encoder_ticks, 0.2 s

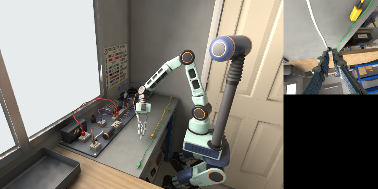R joints 14 20 27 123 50 59 46, 346 265 70, -25 73 -64, -93 -35 -4, 12. Torso joints 231. Base. Camera 47 1017 678, 35 -85 -40, -92 -39 3
2211,2270,2351,3446,2613,2724,2568,12,231,0,0,2048

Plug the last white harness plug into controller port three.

2182,2213,2337,3341,2474,2814,2652,0,231,0,0,2048
